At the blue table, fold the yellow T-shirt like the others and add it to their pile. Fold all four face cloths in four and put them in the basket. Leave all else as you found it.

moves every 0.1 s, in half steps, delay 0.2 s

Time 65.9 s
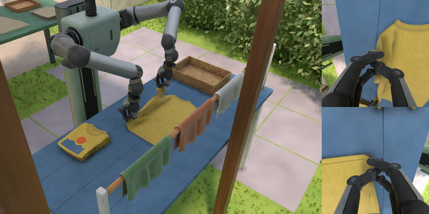C538 R463772569479597516423474559000t500505638i523490639m500516649r477495641e415664542 L509757630480597516576526441000t500496639i523510640m500484649r477508641e525657687

R507504495502502503500 L520508486502500503500
R508504494502500503500 L524508481502500503500
R510506493502500503500 L529512478502500503500
R510506493503500505500 L531514478502500503500
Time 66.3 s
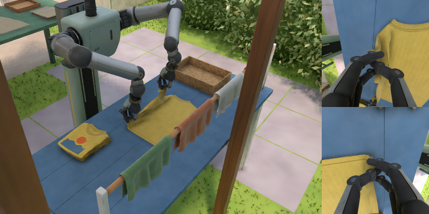C538 R465772568478596517424472559000t500505638i523490639m500516649r477495641e418665543 L513758627477596518576529441000t500496639i523510640m500484649r477508641e525658682

R510508490503500505500 L533518477502500503500
R510508490503500505500 L532520476503500505500
R509510492503500505500 L530524477503500505500
R510510493505500504500 L529526478504500502500
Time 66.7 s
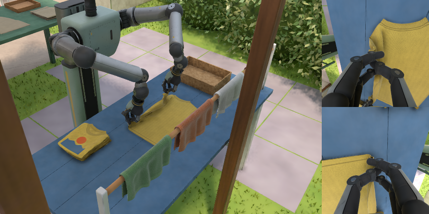C538 R467774566474594520425467558000t500505638i523490639m500516649r477494641e422666546 L520761622474594520574533442000t500496639i523510640m500484649r477508641e522662674

R508512494505500504500 L528528481504500502500
R508512494502500503500 L526532482503500505500
R508512494502500503500 L523534484503500505500
R508514494503500505500 L521534485502500503500
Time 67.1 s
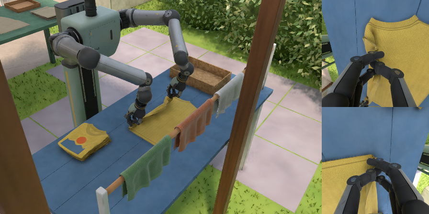C538 R470776564471593523426463557000t500505638i523490639m500516649r477494641e426669548 L527768616470592523573538443000t500496639i523510640m500484649r477508641e518668663

R505514497503500505500 L517534486502500503500
R502512496502500503500 L513532491m500528488r500503498
R501510497501500502500 L508526494501500502500
R500508500501500502500 L507520495
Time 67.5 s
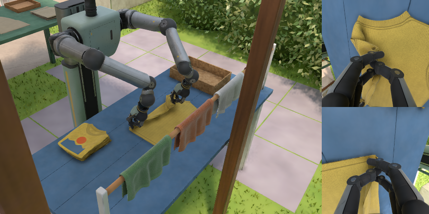C538 R471778563468591525428459556000t500505638i523490639m500516649r477494641e430672551 L530775614468591525572541444000t500496639i523510640m500484649r477508641e513676654

R500506500501500502500 L503514498503500501500
L502510499
hold
R498502501
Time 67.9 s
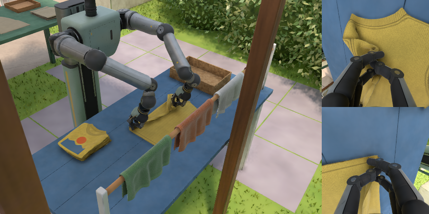C538 R471780562467591526428458555000t500505638i523490639m500516649r477494641e431673551 L531778613467591526572542444000t500496639i523510640m500484649r477508641e510681649

hold
hold
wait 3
L499500506
hold
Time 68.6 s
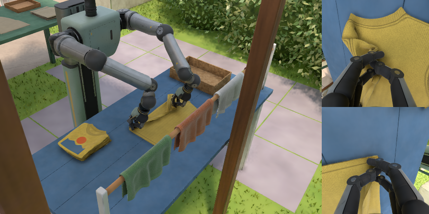C538 R471780562467591526428458555000t500505638i523490639m500516649r477494641e431673551 L531778613467591526572542444000t500496639i523510640m500484649r477508641e510681649

hold
L498502501
hold
Rt500511492i500502501m500474489r500497499 Lt500487491i500499500m500526489r500501499
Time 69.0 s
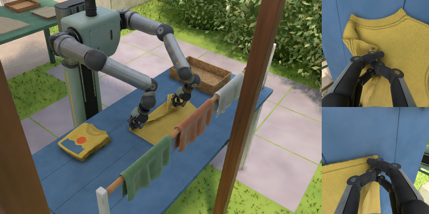C538 R471780562467591526428458555000t500505638i523490639m500516649r477494641e431673551 L531778613467591526572542444000t500496639i523510640m500484649r477508641e510681650

R500500500499500498500t500501500i500509504m500482493r500505502 L500500500497500499500t500498498i500491503m500518493r500493502
R502500499498500497500t500489505i500516506m500490496r500512504 L502500499496500498500t500510504i500484506m500511496r500487505
R502500499497500495500t500481507i500520506m500497497r500518505 L503498501497498495500t500517506i500480506m500504497r500482505
R500500500t500483507i500512504m500492496r500513504 L500498500497498495500t500516507i500488505m500508497r500487505
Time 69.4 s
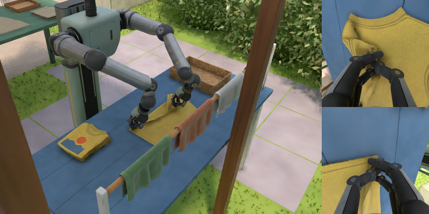C538 R472780562468591525427459556000t500504638i523497642m500516650r477498643e431673551 L532778613468591525572541444000t500497639i523503642m500485649r477502643e511680651

R502500499498500497500t500481506i500509503m500496497r500511503 L500498500497500495500t500517505i500490502m500504497r500489502
R502500499497500495500t500491503i500503501r500503501 L500500500t500509503i500496501r500496501
R502500499497500495500t500494500i500506500m500505500r500505500 L502500499498500497500t500506500i500494500m500495500r500495500
R502500499498500497500t500499500i500503500m500504501r500502500 L502500499497500495500t500500499i500497500m500497500r500499499
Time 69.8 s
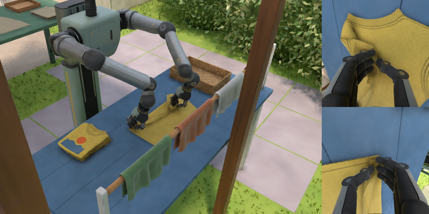C538 R472780562471593523426463556008t500485646i523511647m500510646r477513647e429672550 L532777612470593523573538443007t500515646i523490646m500490646r477488647e513679653

R503500501498500497500t500497499i500506500m500507501r500505500 L502498499497500495500t500503499i500495500m500494501r500496500
R501500502495500496500t500499499i500502500m500503500r500502499e497490499 L500498500498500497500t500501499i500497500m500497500r500498500
R499500498t500496500i500505500m500505500r500504500 L500500500498500497500t500505500i500495500m500494500r500495500
R501500497498500497500t500498500i500502500m500502500r500502500 L500500500495500496500t500502500i500497500m500497500r500497500
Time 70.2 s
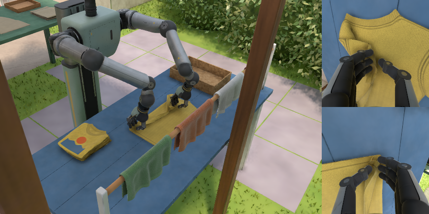C538 R473779561473594521425466557016t500482645i523516647m500516647r477516647e428671549 L533777612473594521574534443014t500517645i523485646m500485646r477485647e514677655

R502500499497500495500t500495500i500505500m500505500r500505500 L502500499t500505500i500495500m500495500r500494500
R503498501t500497500i500503500m500502500r500503500 L502498499498500497500t500503500i500497500m500498500r500497500
R503496498498500497500t500494500i500505500m500505500r500505500 L502496499498500497500t500506500i500495500m500495500r500495500
R507494495497500495500t500498500i500502500m500502500r500502500 L504490499497500495500t500503500i500498500m500498500r500498500
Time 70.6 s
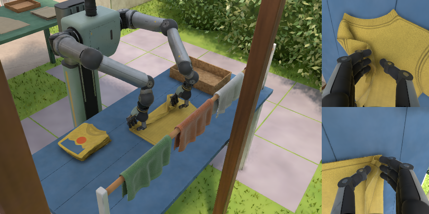C538 R474779561475595519425469558023t500479645i523520647m500520647r477520647e427670549 L534777611475595519575531442023t500521645i523481646m500481646r477480647e516676657

R510488493495500493500t500495500i500505500m500505500r500504500 L506486498495500493500t500505500i500495500m500495500r500495500
R514480488494500492500t500498500i500502500m500502500r500502500 L507478495494500492500t500502500i500498500m500497500r500497500
R516472484493500490500t500495500i500505500m500505500r500505500 L509470496493500490500t500505500i500495500m500495500r500495500
R517464486491500487500t500492500i500507500m500507500r500508500 L512462499489500488500t500507500i500493500m500493500r500493500
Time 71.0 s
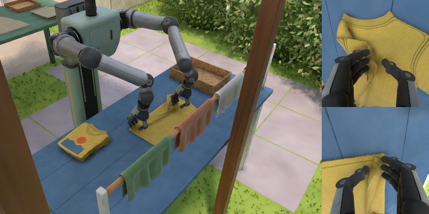C538 R476776559480597516423474559031t500475645i523524647m500524647r477523647e426667548 L535774610480597516576526441031t500525645i523476646m500476646r477476647e518673660

R515458487490500485500t500491500i500509500m500509500r500509500 L511458502488500486500t500509500i500491500m500491500r500492500
R514452485488500486500 L511456502488500486500
R511452485488500486500 L511456505490500485500m500496500r500496500
R509452489490500485500 L510456508490500485500
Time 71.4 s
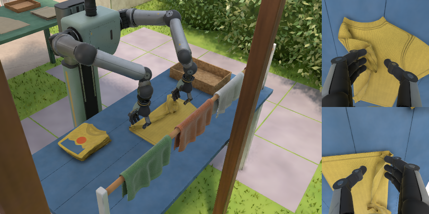C538 R480767555489599508421486560046t500467645i523532647m500531647r477532647e421661547 L538765610489599508578513439047t500532645i523469647m500468647r477469647e521665669

R508450490489500484500 L508454509488500486500e506460544
R505450489487500485500 L507454510488500486500
R503450491488500486500 L507456510490500485500
R504452492491500487500e473468499 L508458512490500485500
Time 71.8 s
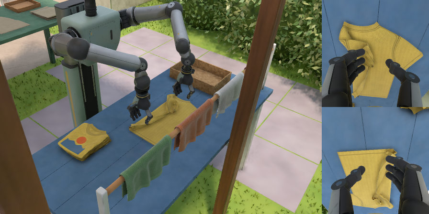C538 R482756552501600500421501561049t500466645i523533647m500533647r477533647e414654545 L541755611500600500579500439050t500534645i523467647m500467647r477467647e523656679

R503456493491500487500 L508462512489500488500
R501462494490500490500 L504466509490500490500
R499468496492500491500 L503472508493500490500
R499478496495500493500 L502480506495500493500
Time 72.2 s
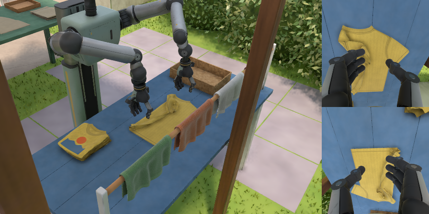C538 R483747550510599492421513560050t500466645i523533647m500533647r477533647e408648545 L543746613510599492578487439050t500534645i523467647m500467647r477467647e524651688

R499488498497500495500 L501490504498500497500
R500494500 L501496502
L499498503499500498500
L498500501
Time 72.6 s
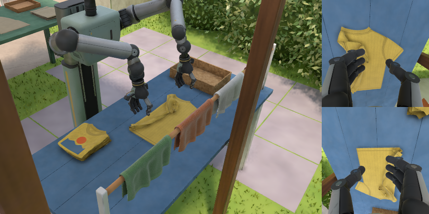C538 R484743549514598489422517560050t500466645i523533647m500533647r477533647e405646544 L543743614513599490578483440050t500534645i523467647m500467647r477467647e524649691

hold
hold
hold
R496504505t500502500i500498500m500498500r500498500 L497504502t500502500i500498500m500498500r500498500
R493508507499500498500t500504500 L494506502501500502500
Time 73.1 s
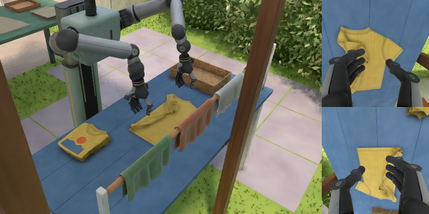C538 R484743549514599489422517560050t500466645i523533647m500533647r477533647e405646545 L543743614514598489578482440050t500534645i523467647m500467647r477467647e524649691

R490514510498500497500t500514497i500493499m500493499r500493499 L491512504t500505500i500495500m500495500r500495500
R485520513497500495500t500503500i500497500m500497500r500497500 L488516503502500503500
R481526518495500493500t500505499i500497500m500497500r500497500 L483524504503500505500
R477530523494500492500t500497501 L481528504503500505500
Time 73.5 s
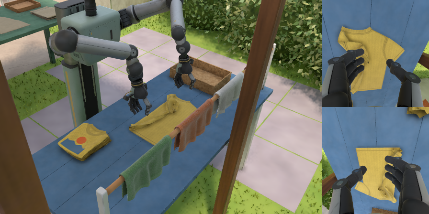C538 R482746551516598488422520560037t500473644i523529646m500528646r477528646e404648543 L542745614512599490578484440057t500538645i523463647m500464646r477464647e524650691

R475536527494500492500 L477532506503500505500
R475538527493500490500 L477532506503500505500
R474538525493500490500e497510495 L478534508505500507500
R472538526494500492500 L479534505506500505500
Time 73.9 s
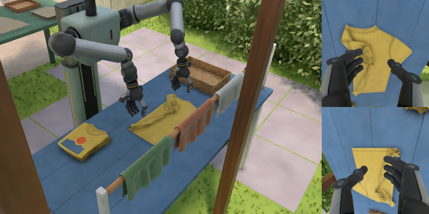C538 R477753556522596483424528559039t500471645i523528646m500528647r477528647e401651541 L537752615508599493579489439059t500539645i523462646m500462646r477462647e525654689

R475536527494500492500 L479532505505500504500
R475536527494500492500 L477532506503500505500
R474536525493500493500 L477532506505500507500
R475536524493500493500e512530492 L480530506505500507500
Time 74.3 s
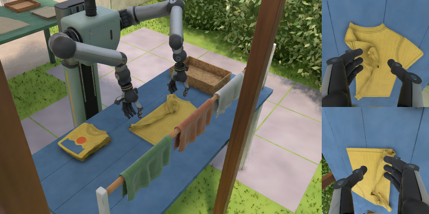C538 R472761562528594479426535557039t500471645i523528646m500528647r477528647e402654540 L533759616504600497579495439059t500539645i523462646m500462646r477462647e526657686

R480530521494500492500e508536490 L485526506
R484524516495500493500e505532489 L486522505502500503500
R488514511 L489514502
R493510507499500498500 L494508502
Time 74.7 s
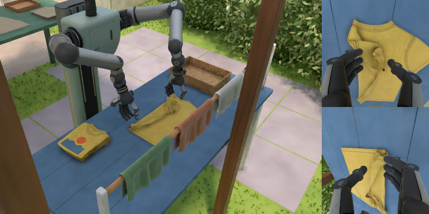C538 R468767566533591475428541556039t500471645i523528646m500528647r477528647e404660538 L529764617501600500579499439059t500539645i523462646m500462646r477462647e526661684

R496506505
hold
hold
hold
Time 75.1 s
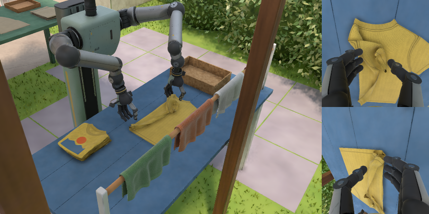C538 R467768567533591474428542555039t500471645i523528646m500528647r477528647e405661538 L529765617500600500579500439059t500539645i523462646m500462646r477462647e526661684

Lt500502501i500496501m500498501r500496501
Lt500511503i500485501m500489503r500485501
Lt500522503i500458496m500477502r500456495
Lt500531500i500448488m500470500r500452491
Lt500528498i500457486m500474498r500453482
Li500473486m500484497r500475487
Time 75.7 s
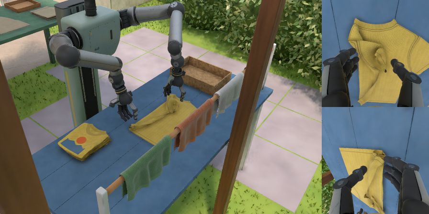C538 R467768567533591474428542555039t500471645i523528646m500528647r477528647e405661538 L529765617500600500579500439098t500557648i523427645m500442649r477427645e526661684

Lt500510497i500486490r500487491
Lt500504498i500492494r500494495
Lr500495496
Rt500497501i500504501m500503501r500504501 Li500498498
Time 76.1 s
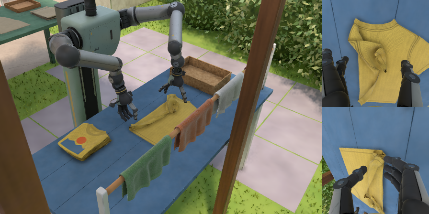C538 R467768567533591474428542555039t500471645i523528646m500528647r477528647e405661538 L529765617500600500579500439126t500575645i523400631m500426647r477401632e526661684

Rt500486504i500517502m500513503r500517502
Rt500474504i500543500m500530503r500543500
Rt500463501i500565485m500539500r500566485
Rt500466498i500556481m500534497r500557481 Li500498498
